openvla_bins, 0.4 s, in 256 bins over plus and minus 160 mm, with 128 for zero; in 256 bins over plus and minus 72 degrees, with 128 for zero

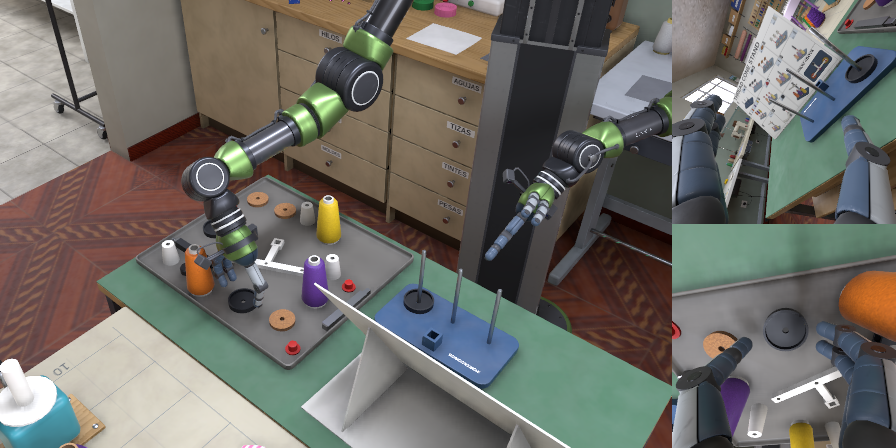R -181 125 1301, 0 77 64, -72 -44 53, 71, tips 0 -45 146, 12 43 146, -12 44 147. L 328 21 1263, -58 58 -58, -31 50 81, 126, tips 0 75 145, 12 -74 147, -12 -74 147. Base. Camera 1787, 0 -77 -63

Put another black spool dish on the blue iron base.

128 135 133 128 128 128 145 128 128 128 128 128 128 128 128 128 128 128 128 128 128 128 255 128 128 128 128 128 128 128 128 128 128 128 128
